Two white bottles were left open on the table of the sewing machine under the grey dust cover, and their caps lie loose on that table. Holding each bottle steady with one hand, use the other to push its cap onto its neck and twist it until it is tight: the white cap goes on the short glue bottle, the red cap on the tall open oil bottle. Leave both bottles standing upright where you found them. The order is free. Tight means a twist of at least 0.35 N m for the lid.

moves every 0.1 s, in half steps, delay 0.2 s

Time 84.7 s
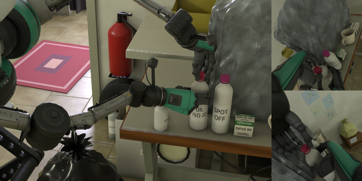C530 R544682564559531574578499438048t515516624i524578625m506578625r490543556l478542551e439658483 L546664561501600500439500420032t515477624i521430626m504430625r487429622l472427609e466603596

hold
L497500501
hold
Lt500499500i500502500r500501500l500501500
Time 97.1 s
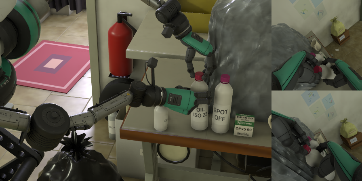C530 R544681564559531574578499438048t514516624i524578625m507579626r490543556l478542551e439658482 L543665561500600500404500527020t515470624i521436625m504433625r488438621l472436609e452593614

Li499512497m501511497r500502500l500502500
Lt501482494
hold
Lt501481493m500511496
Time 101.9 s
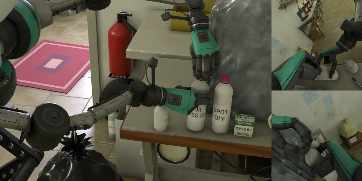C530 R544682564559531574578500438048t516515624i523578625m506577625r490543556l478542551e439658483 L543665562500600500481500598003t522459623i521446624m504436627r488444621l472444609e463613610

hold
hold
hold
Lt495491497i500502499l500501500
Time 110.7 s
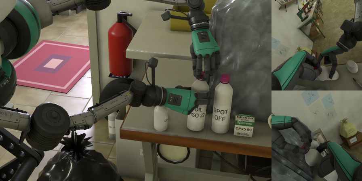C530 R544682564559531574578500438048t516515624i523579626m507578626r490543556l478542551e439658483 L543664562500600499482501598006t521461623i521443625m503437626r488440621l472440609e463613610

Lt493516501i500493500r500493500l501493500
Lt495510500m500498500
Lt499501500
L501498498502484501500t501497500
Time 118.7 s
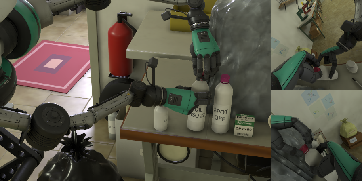C530 R544682564559531574578500438048t516515624i524578625m506578626r490543556l478542551e439658483 L543664562500600500481500598029t516475624i521432625m504430626r487434622l472430610e463613610

Lt500501500r500496500
Lt501498500
hold
L500498500500488500500
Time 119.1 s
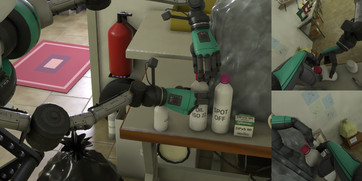C530 R544682564559531574578500438048t515515624i524578625m507578626r489543556l478542551e439658482 L543664562500600500482500598035t514479624i521429625m504428626r488428622l472427609e463613610

L504500502500448500500
L504500502501414498500
L500496500499406497500
L501492498499410497500
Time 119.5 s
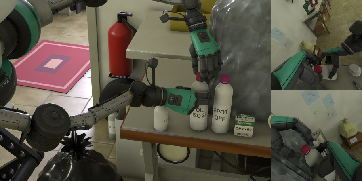C530 R545682564559531574578499438048t515515624i524578625m507578626r489543556l478542551e439658483 L544665562499600501449499586034t515478624i521429625m504428626r488428622l472427609e458609616

L503494495498414499500
L501496494498416499500e485416460
Rt503538489 L500498496498416499500
L501496498498412499500e501434430
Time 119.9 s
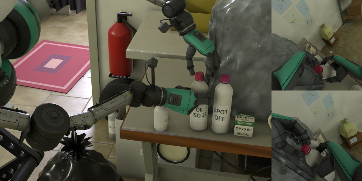C530 R544681564559531574578499438048t515515624i524578625m507578626r489543556l478542551e439658483 L544665562499600500408499538034t515478624i521429625m504428626r488428622l472427609e453595615

L501498498500408500500e515474443
L503500499500402500500e531510457
L503502497500398500500e543534458
L503500499500396500500e551554457
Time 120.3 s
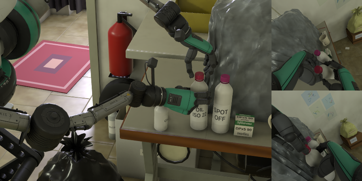C530 R544681564559531574578499438048t515515624i524578625m507578626r489543556l478542551e439658483 L544664562499600499404499472034t515478624i521429625m504428626r488428622l472427609e455588603

L501502498500402500500e556578460
Rt504538489 L498504499499436502500e539566478
L497504501499474502500
hold
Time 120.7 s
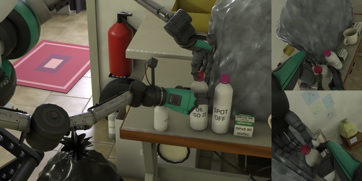C530 R544682564559531574578500438048t515515624i524578625m507578626r489543556l478542551e439658482 L545664562501600500440500420034t515478624i521429625m504428626r488428622l472427609e465601596

L497500501
hold
hold
L500502500
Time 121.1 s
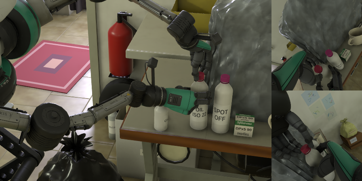C530 R544682564559531574578499438048t516515624i524578625m507578626r489543556l478542551e439658483 L544664562501600500442500418034t515478624i521429625m504428626r488428622l472427609e465601596

L500502500
hold
hold
L498502499t500498500i500501500m500503499r500502500l500503500
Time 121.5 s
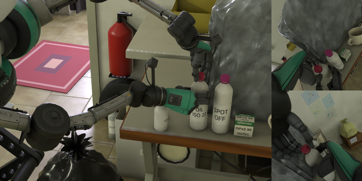C530 R544682564559531574578499438048t516515624i524578625m507578626r490543556l478542551e439658483 L545665562500600500442500418034t515478624i521429625m504428626r488428622l472427609e465602596

L497504501t500492500i500507500m500509500r500508500l500508500
Lt500488500i500511500m500512500r500512500l500512500
Lt500489500i500511500m500510500r500511500l500505500
Lt501493498i500502499m500500499r500502500
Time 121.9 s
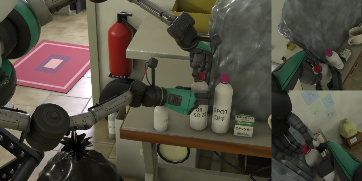C530 R544682564559531574578499438048t516515624i524578625m507578626r489543556l478542551e439658483 L544665562500600500442500418023t515472624i521434626m504435626r487435622l472434609e465602596

Lt503479492i499507496m501502497
Lt504468486i499513494m501505496
Li499515494m501508496
Li499518494m500510496
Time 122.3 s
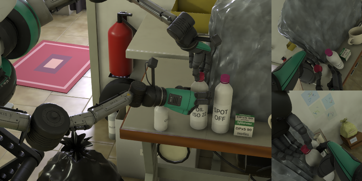C530 R544682564559531574578499438048t516515624i524578625m507578626r489543556l478542551e439658483 L544665562500600500442500418020t515468623i521433625m504434625r487437622l472435609e465602596

Lt504471487i499522493m500514495r500503500l500503500
hold
hold
hold
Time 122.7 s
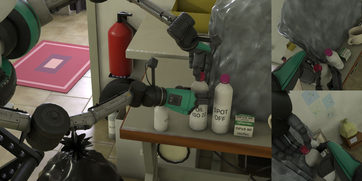C530 R544682564559531574578499438048t516515624i524578625m507578626r489543556l478542551e439658483 L544665562500600500442500419019t515468623i521434625m503434625r487439622l472437609e465602596

hold
L497498501
L497496501
hold
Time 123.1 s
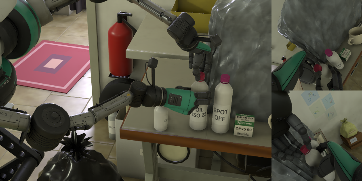C530 R544682564559531574578499438048t516515624i524578625m507578626r490543556l478542551e439658482 L544665562500600500442500419019t515468623i521434625m503435625r487440622l472438609e465602596

hold
L498496499500510500500
L498496499500522500500
L499496502500528500500
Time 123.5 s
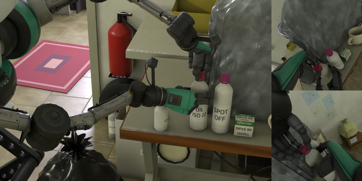C530 R544682564559531574578499438048t516515624i524578625m507578626r489543556l478542551e439658482 L544665562500600500440500420019t515468623i521434625m503435625r487440622l472438609e465601597

L499496502500528500500
L497496501500528500500
L498496499500528500500t499470487m502510496
L498496499500528500500
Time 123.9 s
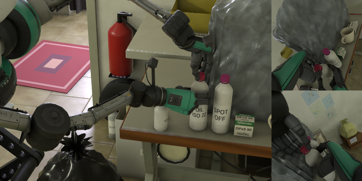C530 R545682564559531574578499438048t516515624i524578625m507578626r489543556l478542551e439658483 L544665562500600500424500434018t519468623i520433626m503436625r487440622l472438609e463601603

L498496499500528500500e489508528
L498496499500528500500t495470487i500522492
L499496502500528500500
L498496499500522500500t492471486
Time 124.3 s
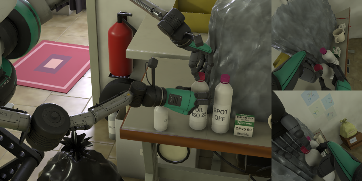C530 R545682564560531574578499437048t517515624i524578625m507578626r489543556l478542551e439658483 L544665562500600500413500451017t522467623i520433626m504437625r487440622l472438609e461602608

L498496499500514500500
L498498499500512500500t489471486i500523491
L498498499500510500500
Rt499538488i498481496m500483495 L498496499500510500500t488472487
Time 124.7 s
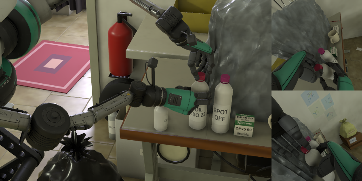C530 R545682564560531574578499437048t518515625i524578625m506577626r489543556l478542551e439658483 L544665562500600500408500462017t523467623i521432626m504437625r487440622l472438609e459603611

L498496499500512500500
L498496499498512499500
L498496499498512499500t486472487
L498496499500512500500
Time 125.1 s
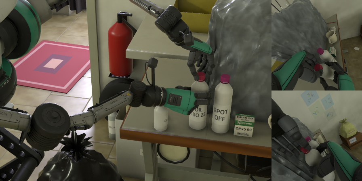C530 R545682564560531574578499437048t518515624i523578625m507577625r490543556l478542551e439658483 L544665562500600500405500468016t523467623i522433625m504437625r487440622l472438609e458603612

L498496499499512502500
R498498499500500500500 L498498499500496500500
Lt485472486
hold
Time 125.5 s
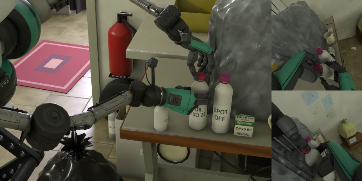C530 R544682564561531573577499436048t517515624i523577625m507577625r489543556l478542551e439658483 L544665562500600500405500470016t522467623i522433625m504437625r487440622l472438609e458603613

hold
Rt499538489
Lt495485495i499511497m501505498
Lt501500500i500500501m500501500
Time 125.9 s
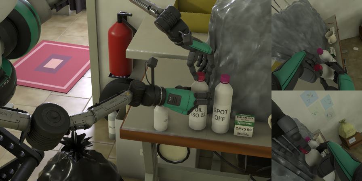C530 R544682564561531573577499436048t517514624i523577625m507577625r489543556l478542551e439658483 L544665562500600500405500468017t521467623i522433625m504437625r487440622l472438609e458603612

Lt500501500i500499500m500499500r500499500l500499500
Lt498502500i500499500m500498500r500498500l500498500
Lt497502500i500499499m500497500r500497500l500497500
R500500500 Lt497502500i500498500m500496500r500496500l500496500
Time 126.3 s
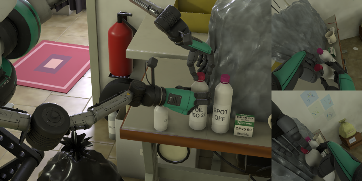C530 R544682564561531573577500436048t516515624i523577625m507577625r489543556l478542551e439658483 L544665562500600500405500469021t524469624i522431626m503436625r487439622l472437609e458603613

L500500500t496510500i500492500m501491500r500488500l500489500
Lt494511500i499494500r500490500l500490500
Lt495508501i499498500m501495500r500492500
R500500500 Lm500499500
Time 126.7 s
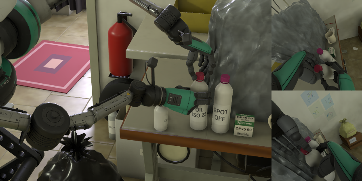C530 R544681564560531574577500437048t515515624i524577625m507577625r489543556l478542551e439658483 L544665562500600500405500469035t519477624i522426626m504428625r487429622l472427609e458603613

Lt498500500l500499500
Lt499499500
hold
hold
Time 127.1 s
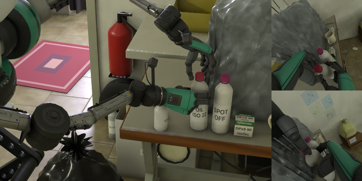C530 R545681564560531574578499437048t515515624i524577625m507578625r489543556l478542551e439658483 L544665562500600500405500469038t516480624i521427626m504427625r487426622l472425609e458603613

Rt500520497i499491499m500491499 L500472500t499504500i500496500m500496500r500496500l500496500
Rt501500500i500499500m500499500 L497446501
Rt500499500i500501500m500501500 L483428503
Rt500499500i500502500m500501500 L464426507
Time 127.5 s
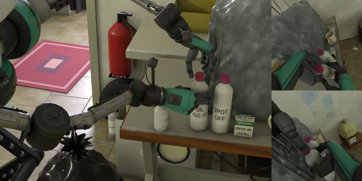C530 R545682564560531574578499437049t515514625i524578625m507578626r489543556l478542551e439658483 L544660562500600500405500469043t515482624i521424626m504424625r487424622l472422609e457601613

Rt499499500i500502500m500502500 L444434512
Rt499498500i500502500m500503500 L433450515
R500496500t500492499i500508500m499509499r500498503l500499503 L438464515
R500496500t500494499i500508500m499508499r501497504 L453474511
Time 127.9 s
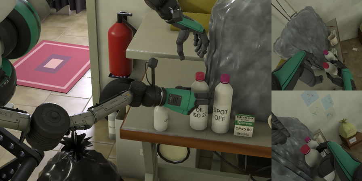C530 R544682564560531574578499437054t515511625i524581625m507581626r489543556l478542551e439658483 L533646565501600500405501469046t515483624i521423626m504423625r487422622l472421609e450597620

Rt500496500i499507500m499504500r500498506l501498506 L475486506e488508516
R497498497t500500501i499502500
R489494482i500498500r500500503l500500503 L500500500
R475486464t500502500m500499500r500500502l500500502
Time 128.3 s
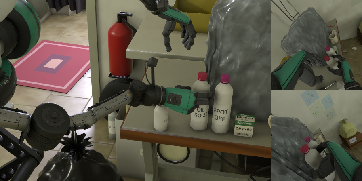C530 R544681564560531574578499437068t515506624i524589625m506587626r490540562l478539556e439659482 L527643566501600500405501470046t515483624i521423626m504423625r487422622l472421609e447598624

R458478448r500500502e501514412
R450472437r500500502l501499502e500504399
R450472437r500500502e493502404
R453478443e489504420
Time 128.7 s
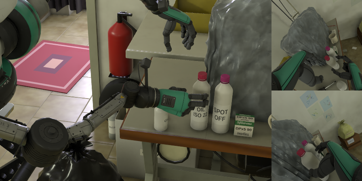C530 R536677553560531573577499436064t515507624i524586625m506587626r490540564l478539558e439661465 L527643566500600500405500470046t515483624i521423626m504423625r487422622l472421609e447598624

R464480455r500500501e487502437 L500500500
R472484465e489500453
R485490480
hold
